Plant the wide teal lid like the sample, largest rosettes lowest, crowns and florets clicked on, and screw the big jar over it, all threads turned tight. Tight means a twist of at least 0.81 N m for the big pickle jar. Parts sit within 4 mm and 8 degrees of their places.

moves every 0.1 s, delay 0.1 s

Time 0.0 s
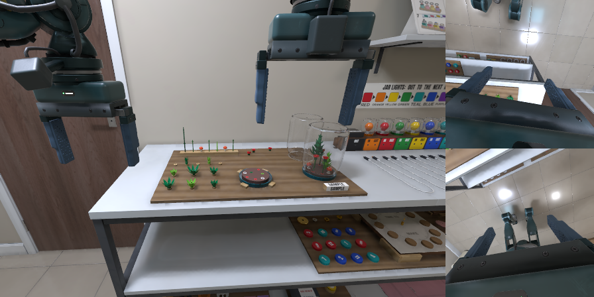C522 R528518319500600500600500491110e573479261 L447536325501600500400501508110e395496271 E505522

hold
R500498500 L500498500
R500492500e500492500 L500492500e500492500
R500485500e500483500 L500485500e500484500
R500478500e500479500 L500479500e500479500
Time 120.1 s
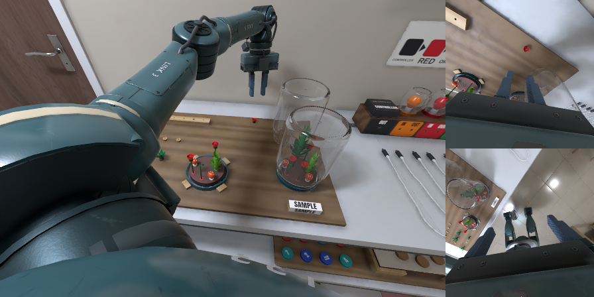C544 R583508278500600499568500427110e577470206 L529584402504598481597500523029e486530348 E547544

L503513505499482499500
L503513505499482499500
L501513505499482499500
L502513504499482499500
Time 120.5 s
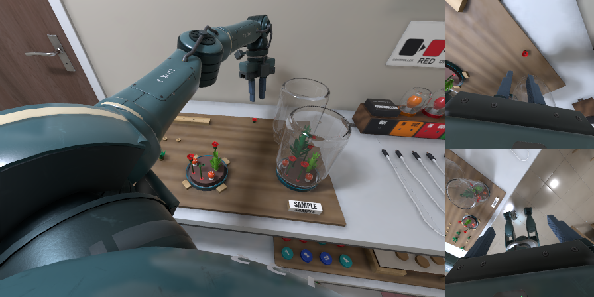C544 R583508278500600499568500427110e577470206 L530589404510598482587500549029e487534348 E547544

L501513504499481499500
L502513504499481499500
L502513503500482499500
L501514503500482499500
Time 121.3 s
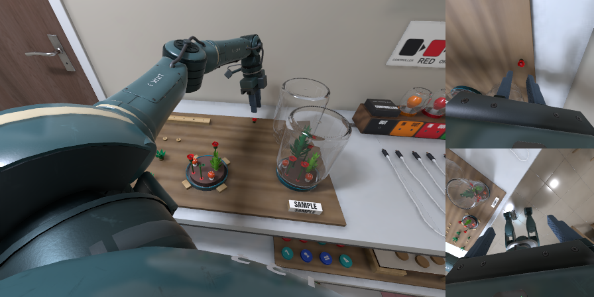C544 R583508278500600499568500427110e577470206 L531601407521597489547500588029e478538351 E547544

L501512501500484499500
L500509501500488499500
L500505501500493499500
L500503500500496500500
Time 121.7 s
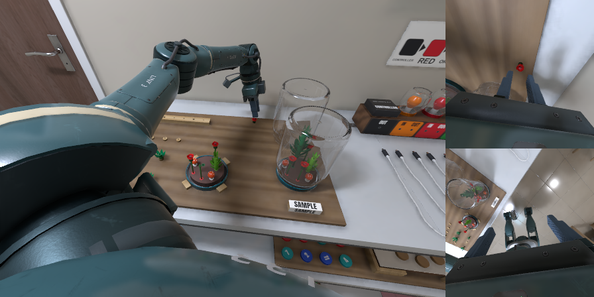C544 R583508278500600499568500427110e577470206 L531606407525597494526500597029e473539352 E547544

hold
hold
hold
L499505499
L497510499
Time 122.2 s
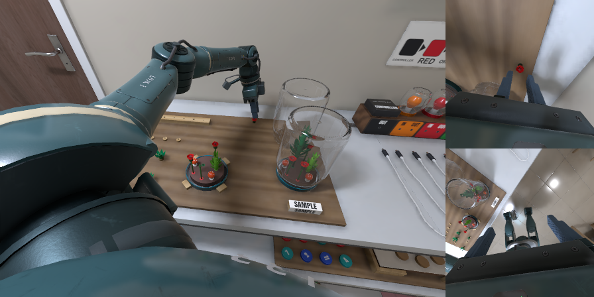C544 R583508278500600499568500427110e577470206 L531607408525597494522500598029e473540352 E547544

L498514499
L500515500
L500512500
L500506500
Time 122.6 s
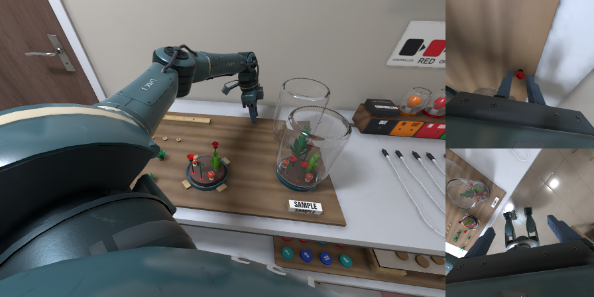C544 R583508278500600499568500427110e577470206 L530613407525597494522500597029e473543351 E547544

hold
hold
L500500500500500500496
hold
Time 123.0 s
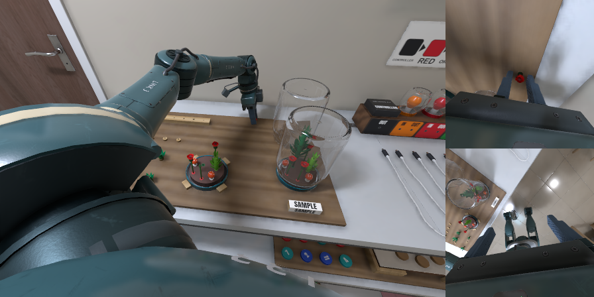C544 R583508278500600499568500427110e577470206 L531614407525597494522500597029e473543351 E547544

L500500500500500500496
hold
L500500500500500500496
hold
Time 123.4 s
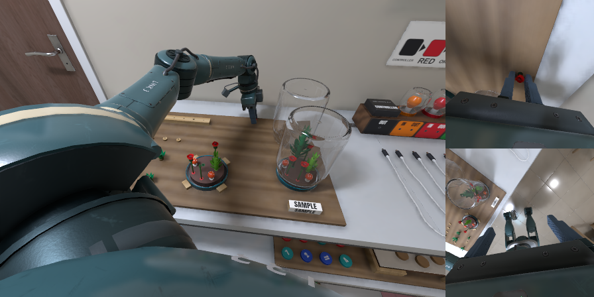C544 R583508278500600499568500427110e577470206 L531614407525597494522500597021e473543351 E547544

L500500500500500500496
hold
L500499500500500500496
L500492500
L498483498500501500500
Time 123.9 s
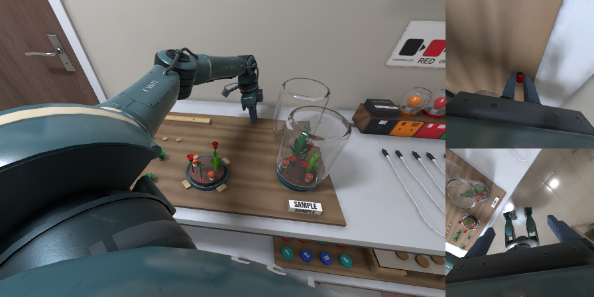C544 R583508278500600499568500427110e577470206 L531612407525597494522500597016e473542351 E547544

Re500500500 L492473487500504500500e474478502
L484469474499506500500e458474501
L478471465499508500500e451478498
L475476460499509500500
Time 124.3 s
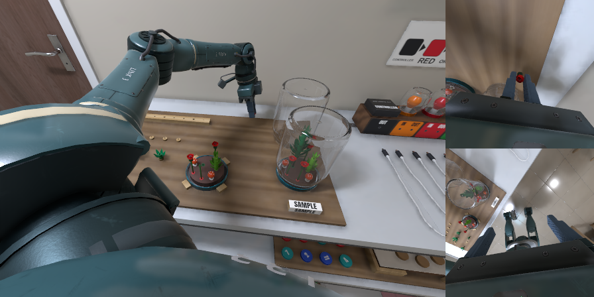C544 R583508278500600499568500427110e577470206 L525600398525597493530500595016e457532352 E547544

L474480458499509500500
L473483456499509500500
L473485456499509500500
L473486456500509500500
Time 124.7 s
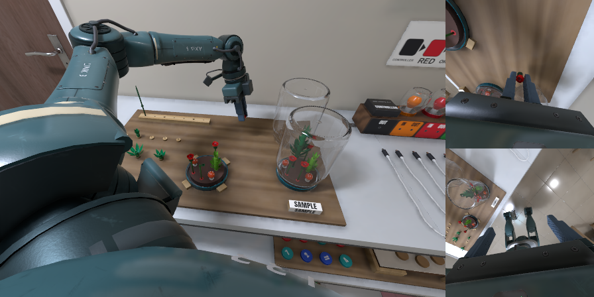C544 R583508278500600499568500427110e577470206 L515593382524597490541500591016e441530348 E547544

L473488456500509500500
L473489456499509500500
L472491455499509501500
L472493455499509501500
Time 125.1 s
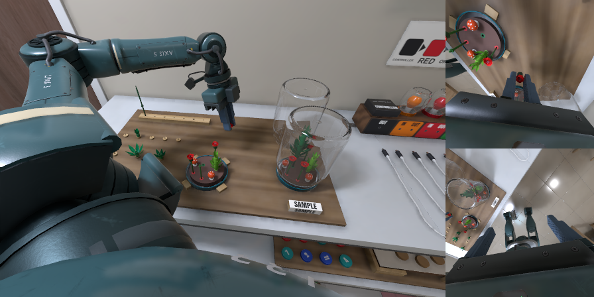C544 R583508278500600499568500427110e577470206 L503588362523597487553499585016e423534341 E547544

L472494456499509500500
L472496456500509500500
L473501458500509500500e476518474
L476505461499508501500e479518476
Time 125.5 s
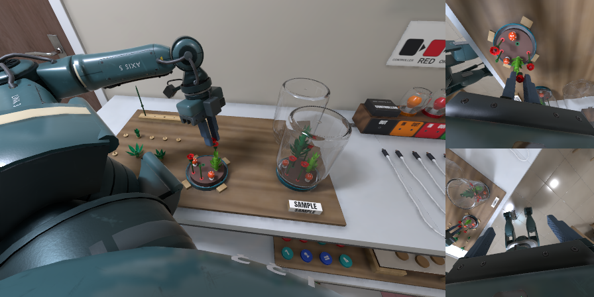C544 R583508278500600499568500427110e577470206 L491585343521597484563499577016e410540331 E547544

L484508473499506500500
L491510486499504500500
L496507495
hold
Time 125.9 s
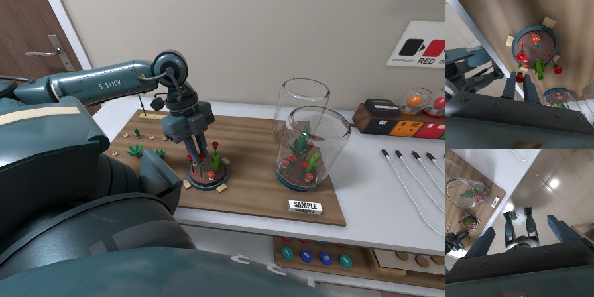C544 R583508278500600499568500427110e577470206 L485589333519596482569500572016e403546322 E547544

L500500500
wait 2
L499502501
L498504502
L498504502
L499505501
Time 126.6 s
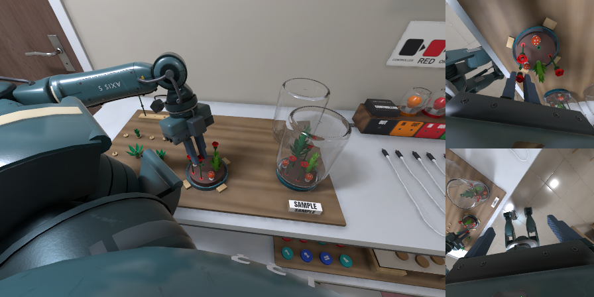C544 R583508278500600499568500427110e577470206 L484590334519596482569500572016e402546322 E547544

L500506500
L500505499
L501503499
L501503499
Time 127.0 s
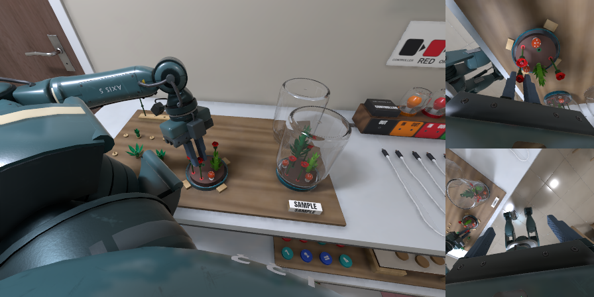C544 R583508278500600499568500427110e577470206 L484592334519596482569500572016e402546321 E547544

L500503500
L500500500
hold
hold
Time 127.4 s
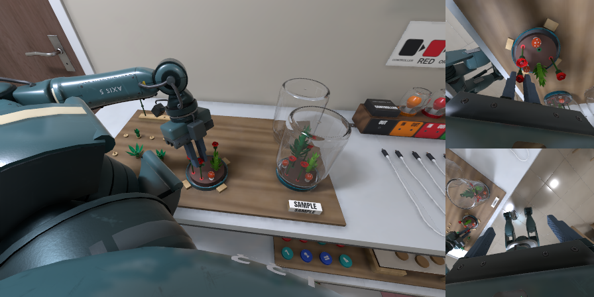C544 R583508278500600499568500427110e577470206 L484593334519596482569500572016e402546321 E547544

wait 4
L500500500
L500499500
L499499500
hold
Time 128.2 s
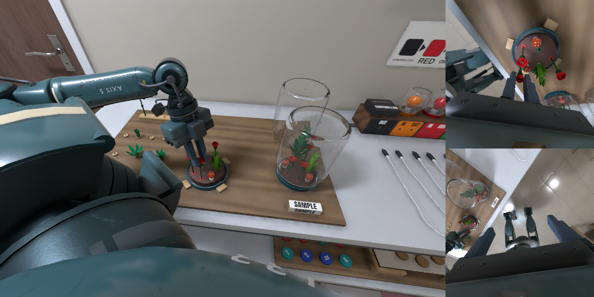C544 R583508278500600499568500427110e577470206 L484592334519596482569500572016e402546321 E547544

L499502501
L500504501
L500504500
hold
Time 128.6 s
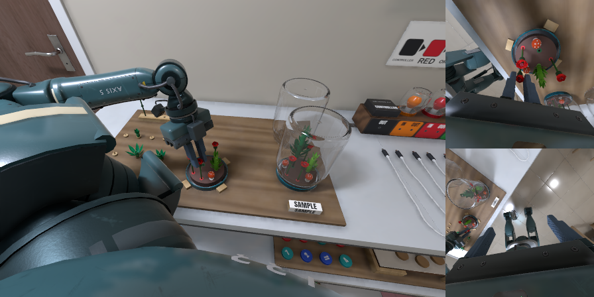C544 R583508278500600499568500427110e577470206 L484593334519596482569500572016e402546321 E547544

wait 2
L500501500
L500504500
L500506500
L500507500
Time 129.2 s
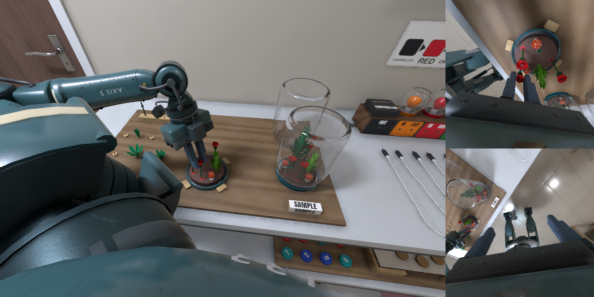C544 R583508278500600499568500427110e577470206 L484594334519596482569500572016e402546321 E547544

L499508500
L499508500500500501500
hold
L499501501500500500500
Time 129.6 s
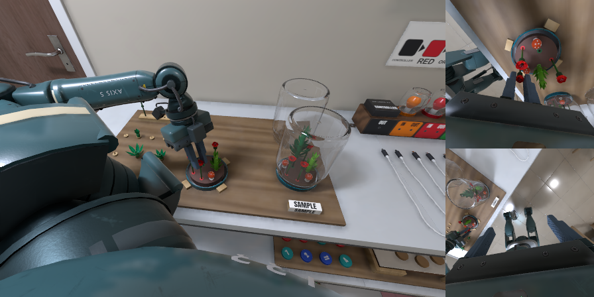C544 R583508278500600500568500427110e577470206 L484595334520596482569499572016e402546321 E547544

hold
L500501500
L500501499500500501500
hold
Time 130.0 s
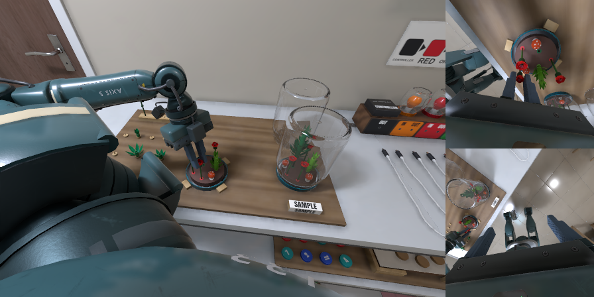C544 R583508278500600500568500427110e577470206 L484594334520596482569499572016e401546321 E547544

hold
hold
hold
hold
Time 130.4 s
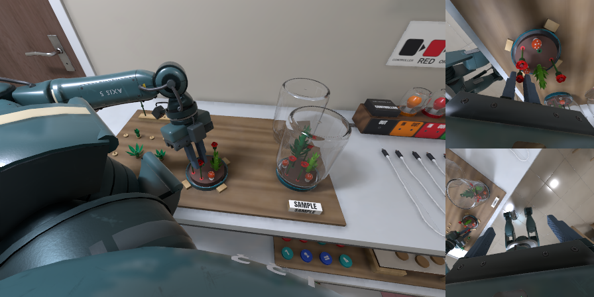C544 R583508278500600500568500427110e577470206 L484594334519596482569499572016e402546321 E547544

L499501500500500501510
hold
L500498500
L500491500
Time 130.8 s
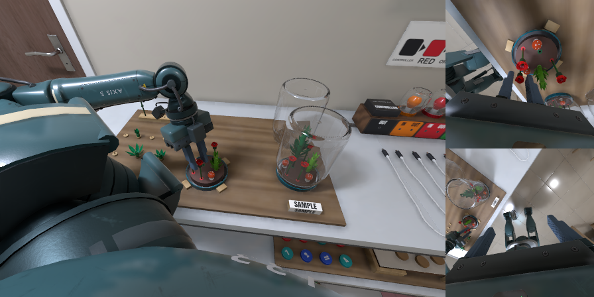C544 R583508278500600499568500427110e577470206 L484595334519597482569500572026e402546321 E547544

L500482500501500500540
L499468501502500502540
L499456502504500504540
L498451502506500507540
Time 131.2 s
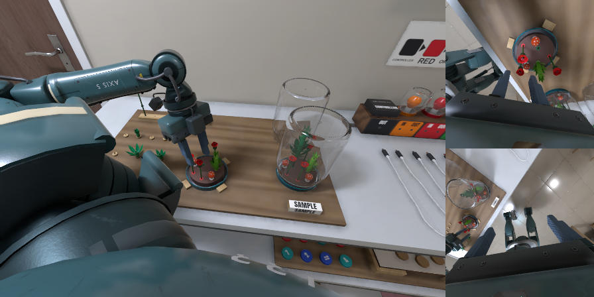C544 R583508278500600499568500427110e577470206 L484586334518597483569500572044e403545322 E547544

L497451502508500509540
L497452503508500509540
L497456503507500508539
L498468502506499506500
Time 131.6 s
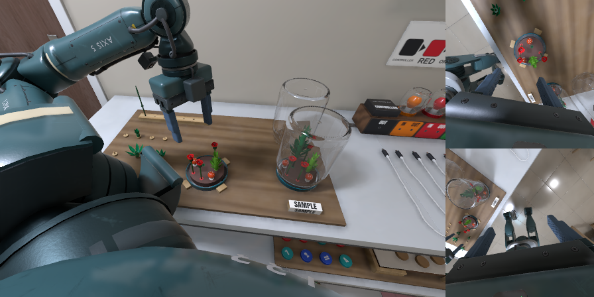C544 R583508278500600499568500427110e577470206 L483564335507600494570500572080e410539331 E547544

L499480501504499504500
L500490501
L500497501500500501500
hold
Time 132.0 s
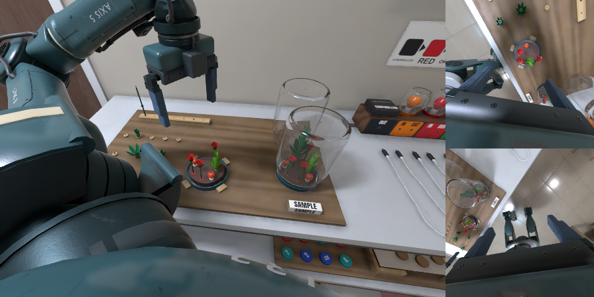C544 R583508278500600499568500427110e577470206 L482554335501600500569499572110e415534335 E547544

hold
hold
B496503500
B487511500
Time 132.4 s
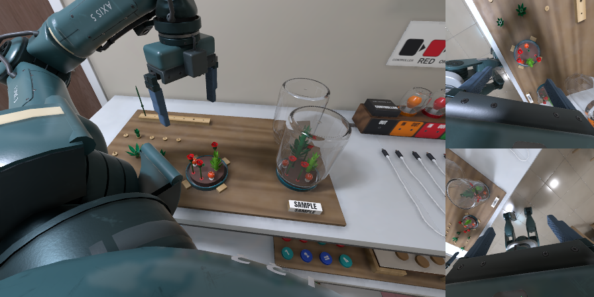C544 R583508278500600499568500427110e577470206 L482554335500600500569500572110e415534335 E547544

B476519500
B469524500
B468525500
B473521500
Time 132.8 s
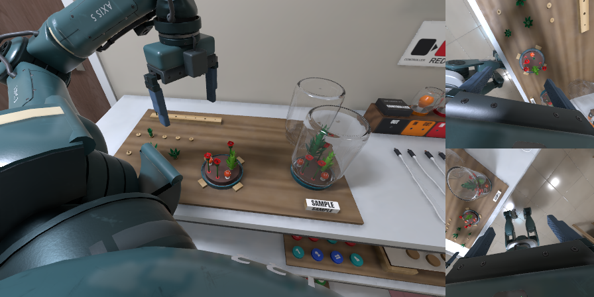C544 R583508278500600499568500427110e580470206 L482554335500600500569500572110e418534336 E547544

B484513500
hold
hold
hold
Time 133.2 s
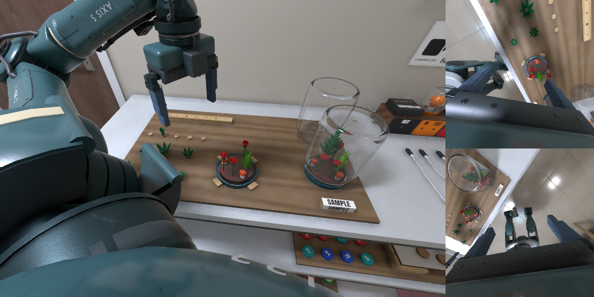C544 R583508278500600499568500427110e577470206 L482554335500600500569500572110e415534335 E547544

hold
hold
hold
hold
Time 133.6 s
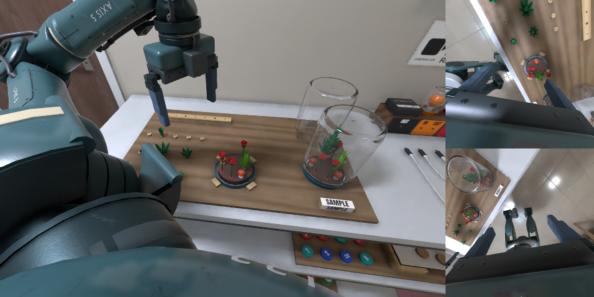C544 R583508278500600499568500427110e577470206 L482554335500600500569500572110e415534335 E547544

L497506505500501500460
L494512512500503500460
L488516524500505500460
L483517535500507500460
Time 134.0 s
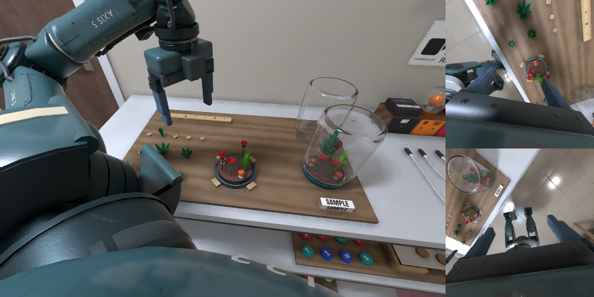C544 R583508278500600499568500427110e577470206 L481558339500600500571500570091e414535334 E547544

L479514541500508500460
L478511543501509500460
L478508544501509500460
L478506545501508500464
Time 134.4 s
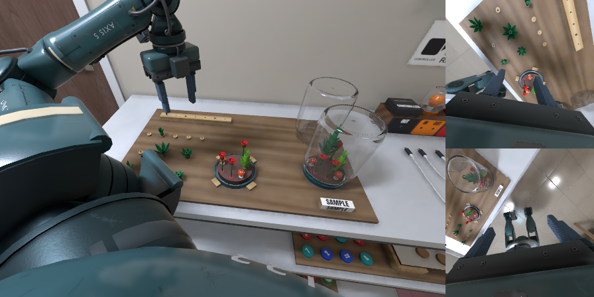C544 R583508278500600500568500427110e577470206 L471564357500600500580500561055e409539329 E547544

L478505545500508500500
L477504546500508500500
L477503546501508500500
L478503546501509500500
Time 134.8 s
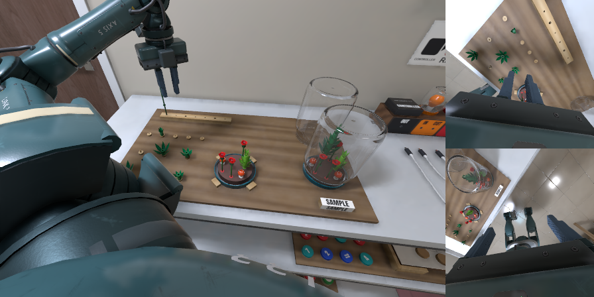C544 R583508278500600500568500427110e577470206 L461566376500600499586500551024e409539330 E547544

L478503546501509500500
L478503546501508500500
L477504546501508500500
L478505545501508500500
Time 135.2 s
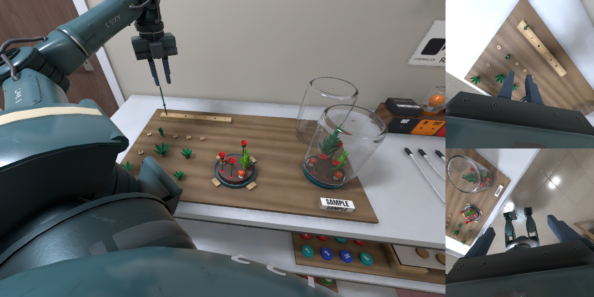C544 R583508278500600500568500427110e577470206 L451568396500600499592500539024e413537334 E547544

Re500500501 L480508543501508501500e523488516
L482510539501507501500
L487509527502505500500
L494511515501504500500
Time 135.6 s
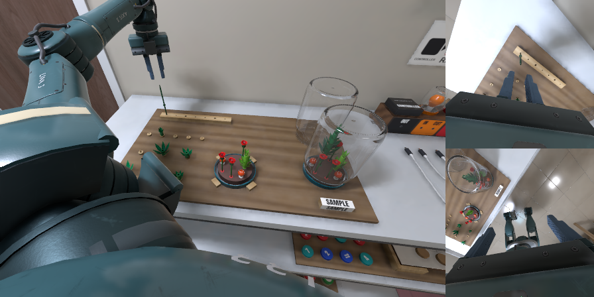C544 R583508278500600500568500427110e577470206 L442572413500600499596501529024e424532341 E547544

L499507506501502500500
L500502502
hold
hold
hold
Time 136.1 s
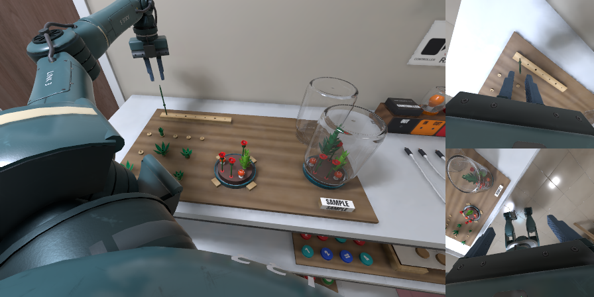C544 R583508278500600499568500427110e577470206 L441574415500600500596500527024e427532343 E547544

hold
L501504500
L501512499
L501526499
L501535500
L500526500
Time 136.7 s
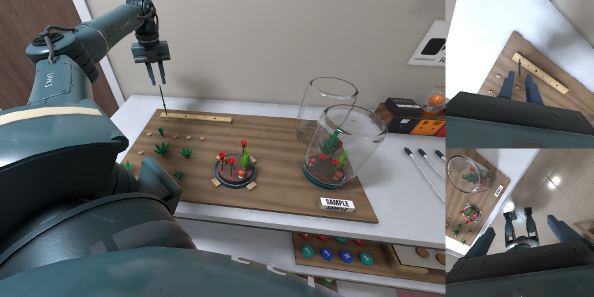C544 R583508278500600499568500427110e577470206 L441580415500600500596500527024e425533342 E547544

L500512500
hold
hold
L500500500500500500497
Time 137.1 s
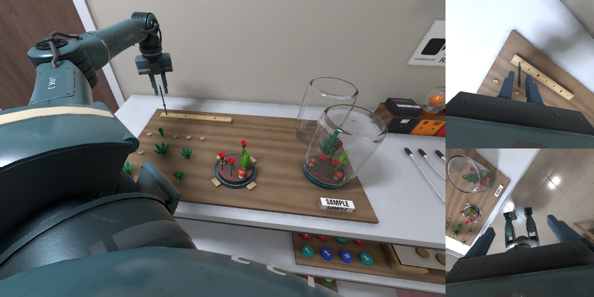C544 R583508278500600499568500427110e577470206 L441587415500600500596500527024e425535342 E547544

hold
L500500500500500500497
hold
L500500500500500500497
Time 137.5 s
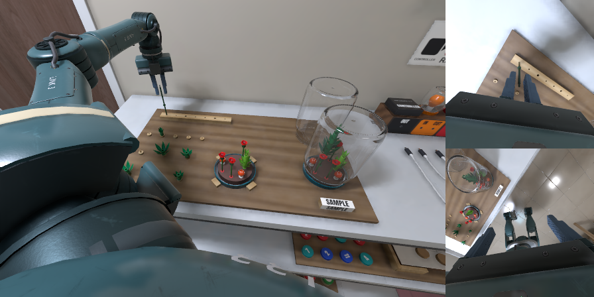C544 R583508278500600499568500427110e577470206 L441587415500600500596500527018e425535342 E547544

hold
L500500500500500500497
hold
L500500500500500500497
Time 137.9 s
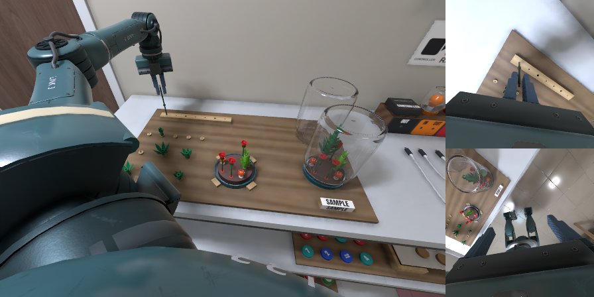C544 R583508278500600499568500427110e577470206 L441587415500600500596500527012e425535342 E547544

hold
L500500500500500500497
hold
hold
